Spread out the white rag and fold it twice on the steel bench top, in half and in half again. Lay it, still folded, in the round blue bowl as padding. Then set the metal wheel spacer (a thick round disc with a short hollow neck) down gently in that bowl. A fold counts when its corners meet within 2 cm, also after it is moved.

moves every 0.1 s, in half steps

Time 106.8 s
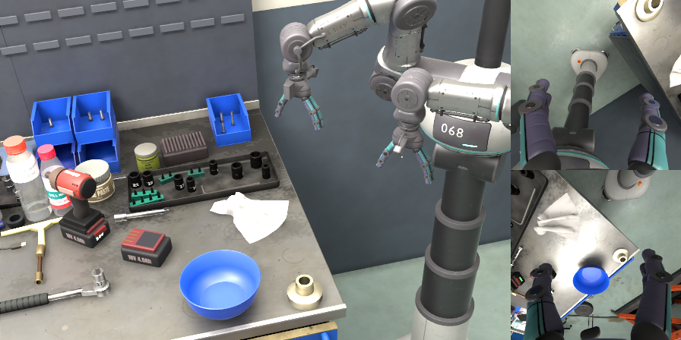C536 R511665522500600500584500445083t500450596i508549597m492549597e564606526 L559672482500600500416500554083t500550596i508451597m492451597e610631461

hold
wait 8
R498500502500498500500
R485504508502484502500t500504500i500496500m500496500e486506490
R470510515506470501500t500507500i500493500m500493500e475512482
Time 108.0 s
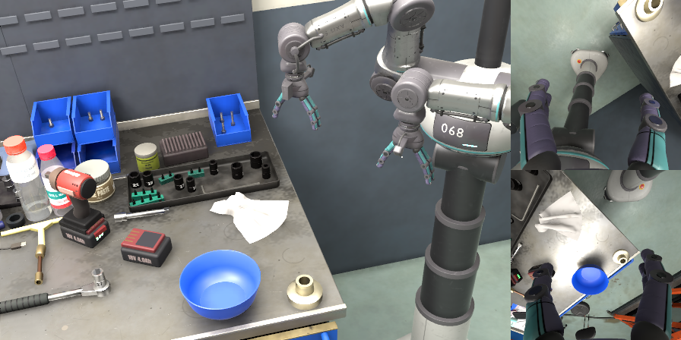C536 R508665523500600501588501452083t500452596i508547597m492547597e563606525 L559673482500600500416500554083t500550596i508451597m492451597e610631461

R462512518508466501500t500510497i500490497m500490497e468514479
R462510518509464503500t500510493i500490493m500490493e469514483
R463510520507464503500t500509492i500490491m500490491e470512489
R465512520507464503500t500508491i500490491m500490491e470512489
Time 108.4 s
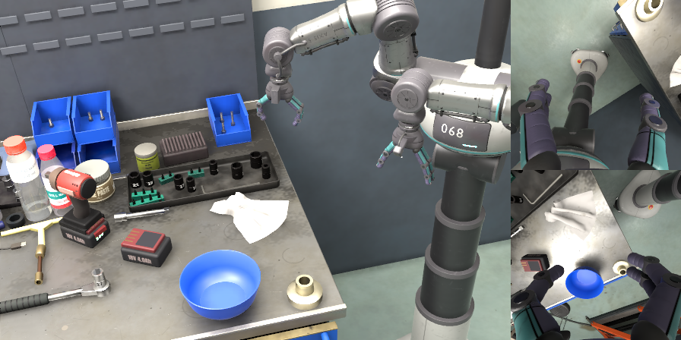C536 R500668527497600507597504477056t500465590i508532590m492532590e556609522 L559673482500600500416500554083t500550596i508451597m492451597e610631461

R463512520509464503500t500509493i500490493m500490493e469516485
R462512518509462503500t500510496i500490496m500490496e470514491
R464512518507462503500t500509498i500490498m500490498e470514493
R465510520507464503500t500509499i500490499m500490499e470516491
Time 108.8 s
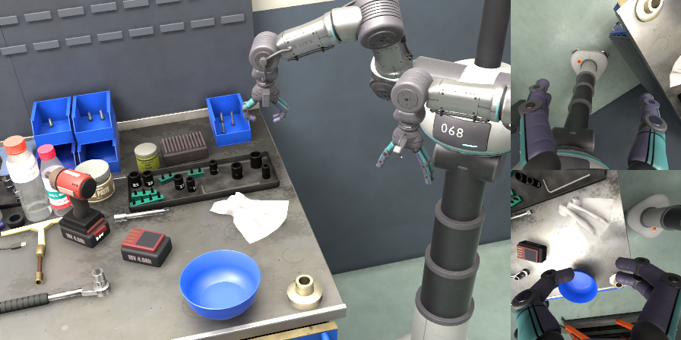C536 R492671531493599511600506506033t500476584i508520585m492520585e549612520 L559673482500600500416500554083t500550596i508451597m492451597e610631461

R463510520509464503500t500507500i500495500m500495500e470518493
R463512520509464503500t500508500i500495500m500495500e471516496
R465512520508464501500t500502500i500499500m500499500e471518494
R465510520506464501500t500498499i500497499m500497499e471518494
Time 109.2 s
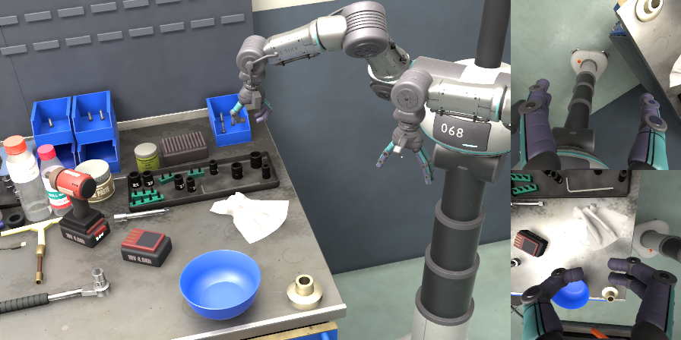C536 R485673535489598514595506529021t500483584i508516585m492516585e542616518 L559673482500600500416500554083t500550596i508451597m492451597e610631461

R462510518507464503500t500497500i500498500m500498500
R463512520509464503500t500502500i500497500m500497500e473512506
R465512520509464503500t500501500i500500501m500500501e473514506
R465510520507464503500t500505498i500498499m500498499e474510512
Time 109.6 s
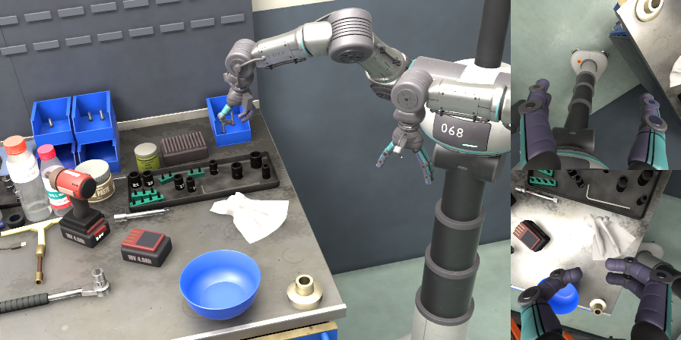C536 R476676540483597516582505557020t500483584i508514585m492514585e536619519 L559673482500600500416500554083t500550596i508451597m492451597e610631461

R465510520507464503500t500502500i500499500m500499500e472508517
R465512520509464503500t500501500e472512513
R463512520509464503500t500502500i500498500m500498500e472512515
R463510520507464503500t500501500i500500501m500500501e471510521
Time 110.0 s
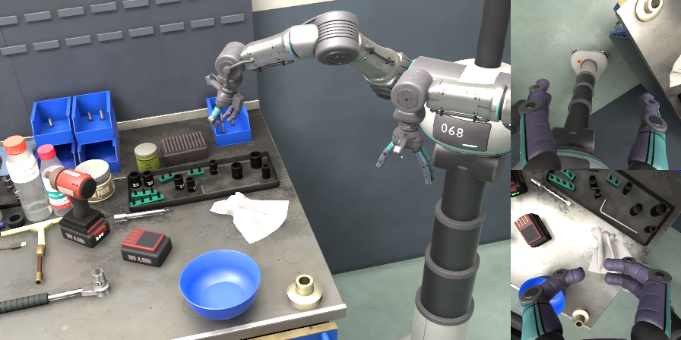C536 R468678544477596516564503577015t500485583i508512584m492512584e530622523 L559673482500600500416500554083t500550596i508451597m492451597e610631461

R465512520506464501500t500502500i500501500m500501500e472514517
R466510517506466501500i500501500m500501500e474516514
R480506511504478501500e485508510
R493502505502492502500e497502505
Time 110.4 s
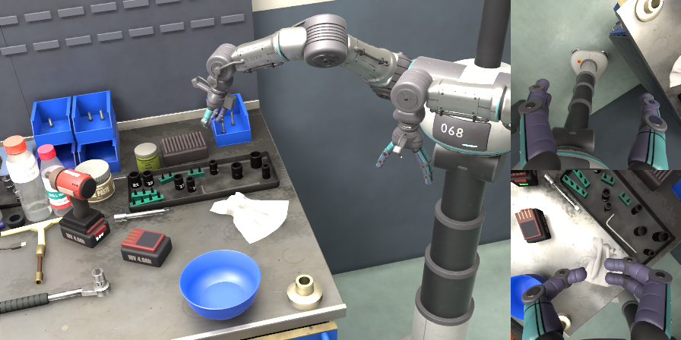C536 R462680547473595514547500588015t500487584i508513585m492513585e525624526 L559673482500600500416500554083t500550596i508451597m492451597e610631461

hold
hold
hold
R502506500e500506500 L500506500e500506500
R502518500e500518500 L502518500e500518500
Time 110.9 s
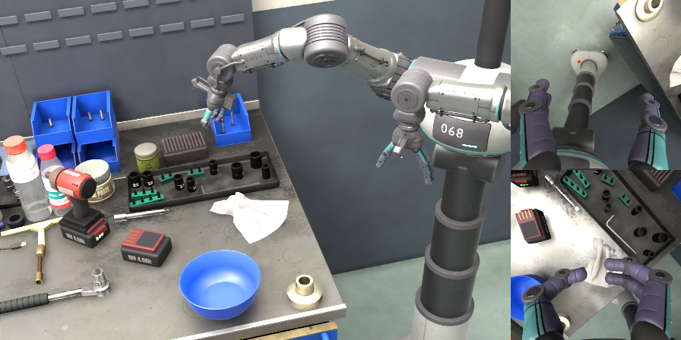C536 R462681548473595515547500588015t500487584i508513585m492513585e525625526 L559673482500600500416500554083t500550596i508451597m492451597e610631461

R500530500e500532500 L502530502e500532500
R500542500e500540500 L500542502e500542500
R500552500e498546500 L500552500e500546498
R500550500e498546498 L500550500e500546498
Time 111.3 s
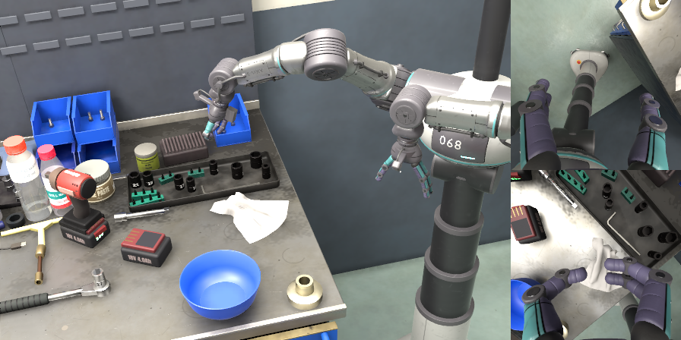C536 R462690547473595515547500588015t500487584i508513585m492513585e525633526 L559682482500600500416500554083t500550596i508451597m492451597e610640461

R502542500e500542500 L500542500e500542500
R502542500e500542500 L500542500e500542500
R500542500e500542500 L500542500e500542500
R500540500e500542500 L500542500e500542500
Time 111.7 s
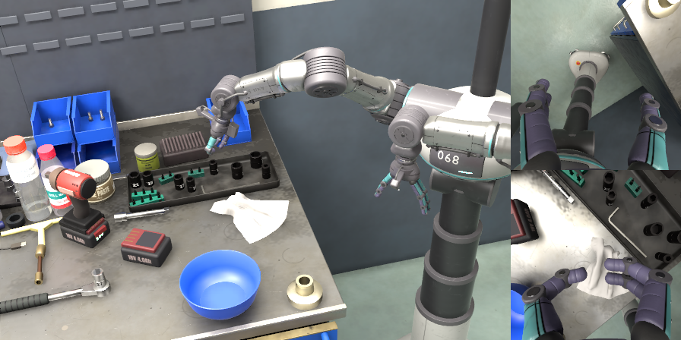C536 R462700547473595515547500588015t500487584i508513585m492513585e525642526 L559692482500600500416500554083t500550596i508451597m492451597e610649461

R500540500e500542500 L500540502e500542500
R500542502e500542500 L502540502e500542500
R500542502e500542500 L502540500e500542500
R502538500e500540500 L500540500e500540500
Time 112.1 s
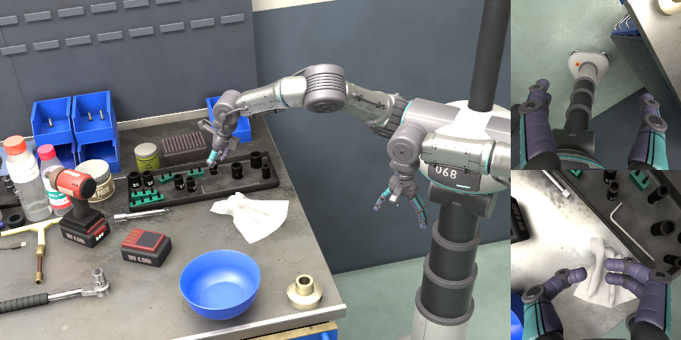C536 R462708548473595515547500588015t500487584i508513585m492513585e525651526 L559700482500600500416500554083t500550596i508451597m492451597e610658461

R502538500e500540500 L500538500e500540500
R500536500e500540500 L500536500e500540500
R500530500e502538502 L500530500e500536502
R500516500e502526502 L500518500e501524504
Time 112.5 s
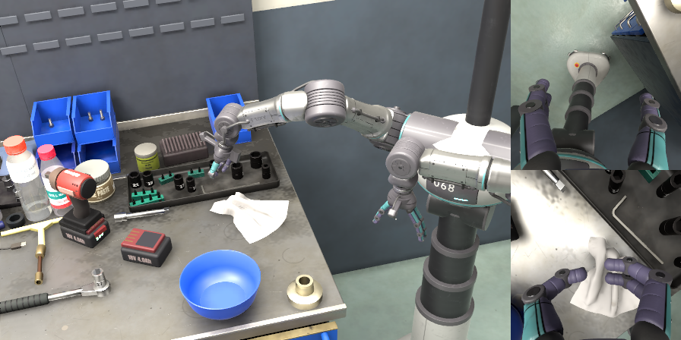C536 R462717547473595515547500588015t500487584i508513585m492513585e525660526 L559709482500600500416500554083t500550596i508451597m492451597e610667461

hold
hold
hold
hold
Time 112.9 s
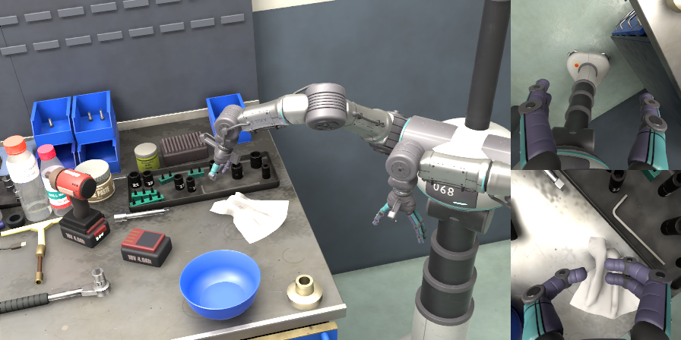C536 R462717547473595515547500588015t500487584i508513585m492513585e525661526 L559709482500600500416500554083t500550596i508451597m492451597e610668461

hold
R492540503496500488500
R485580506492500477500
R481594509490502473500
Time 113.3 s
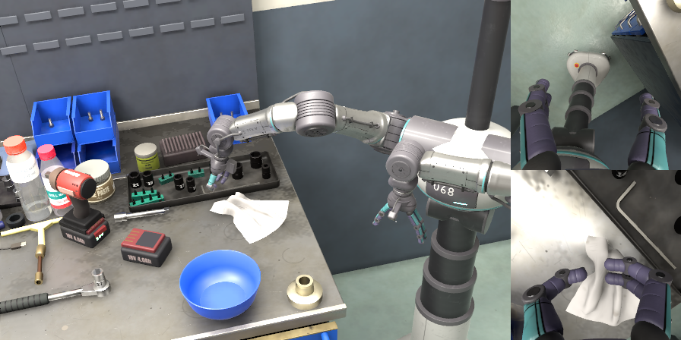C536 R460725548481597512547498588015t500487584i508513585m492513585e520666528 L559710482500600500416500554083t500550596i508451597m492451597e610668461

R485588508490502475500
R491568506493500483500
R494544503
R498532500500500498500
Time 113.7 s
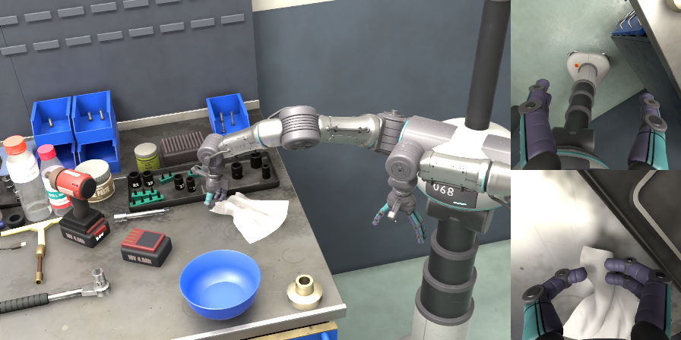C536 R458741549494600507547497588015t500487584i508513585m492513585e512678533 L559710482500600500416500554083t500550596i508451597m492451597e610668461

R500532500
R502532500
R500528500
R500518500
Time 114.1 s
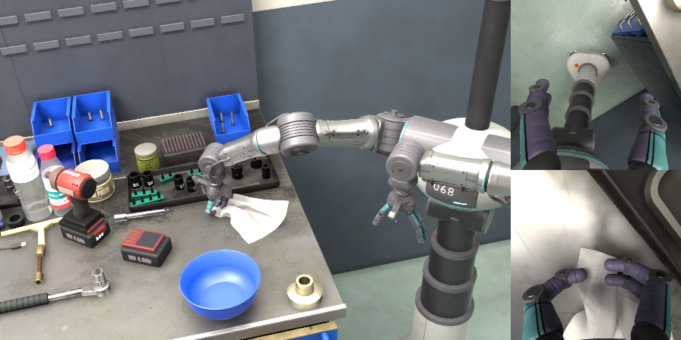C536 R458747549494600507547496588014t500487583i508512584m492512583e510682534 L559710482500600500416500554083t500550596i508451597m492451597e610668461

hold
Rt500499502m500501503
hold
R498508498500498500500i500501502
R489508483500490500500t500498503m500502504
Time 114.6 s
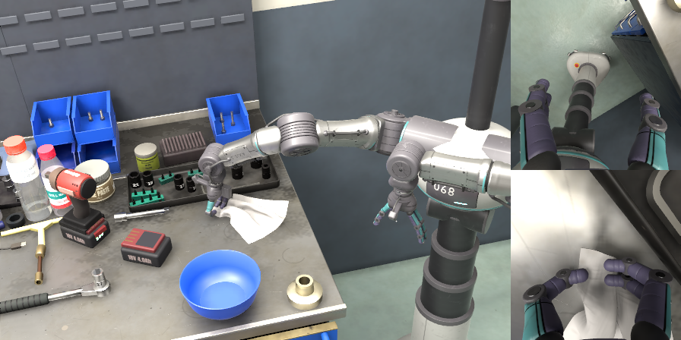C536 R458747549494600507546496589013t500488583i508512584m492512583e510682534 L559710482500600500416500554083t500550596i508451597m492451597e610668461

R479506467500482500500
R471506458500478498500t500497503i500501502m500502504
R471508456500478500500m500502504
R477508455498476500500
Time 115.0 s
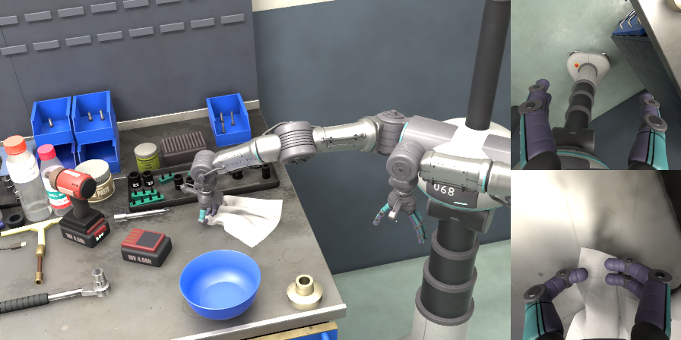C536 R452747540493600507531496595014t500487584i508513585m492513584e509688534 L559710482500600500416500554083t500550596i508451597m492451597e610668461

R482508452498472500500
R490508447500468500500t500497502m500501504
R498508446500466500500
R505508444500466500500t500497502
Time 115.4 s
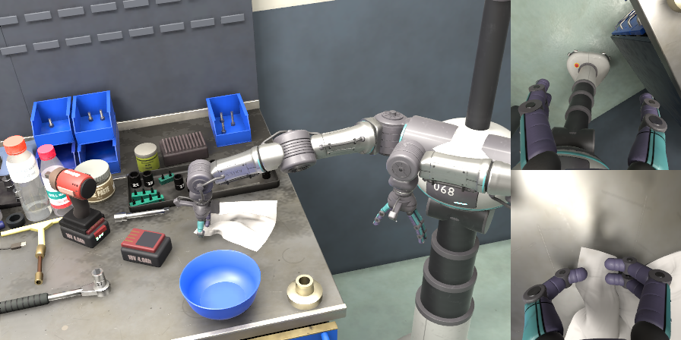C536 R451747529492600504508496600015t500487584i508513585m492513584e508694534 L559710482500600500416500554083t500550596i508451597m492451597e610668461

R512508446500466500500
R518508449500464500500m500502504
R525508454498464500500i500501500
R532508457498464500500
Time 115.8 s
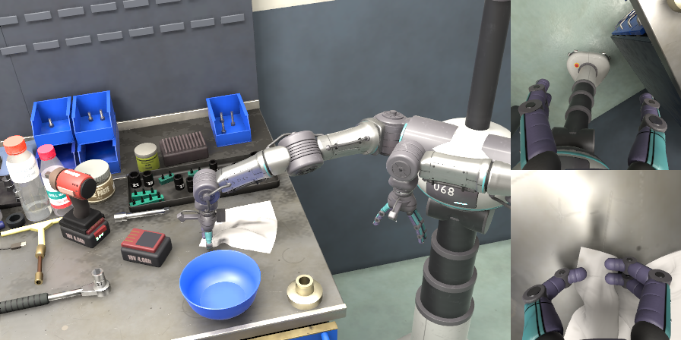C536 R455746519491600502482497598015t500486584i508513585m492513585e511690527 L559710482500600500416500554083t500550596i508451597m492451597e610668461

R538508458500464500500
R540508459500466500500
R537504464500468500500
R523482476500480500500
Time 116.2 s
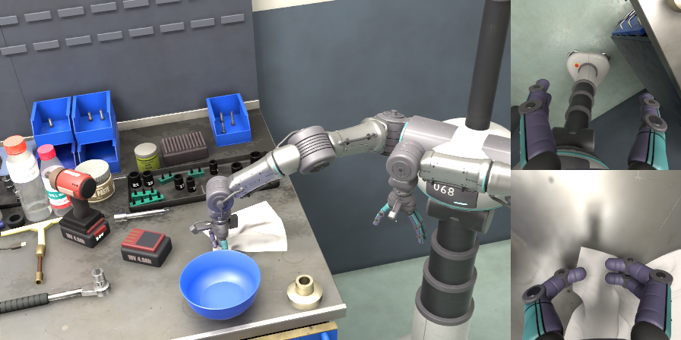C536 R463746511491600500459496591017t500485585i508513585m492513586e517683519 L559710482500600500416500554083t500550596i508451597m492451597e610668461

R511456492i500499500
R513436506498504502500t500501499m500500499
R525430516497512505500m500498497 L502498502
R536430523493516509500
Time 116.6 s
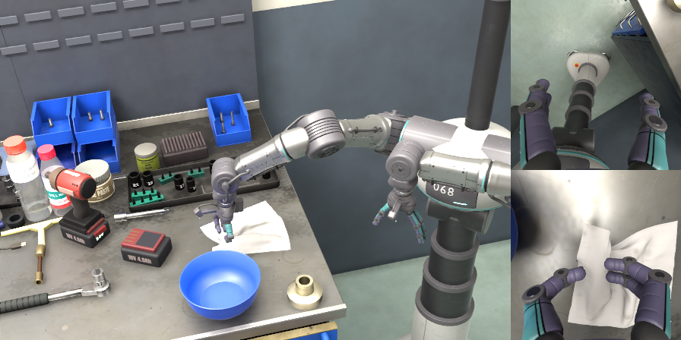C536 R466733512488599498464497593016t500485585i508513585m492513586e522673518 L559709482500600500416500554083t500550596i508451597m492451597e610668461

R543432528494520511500t500501499m500499498
R547434531494522511500
R545440529493522509500
R527462518495514505500
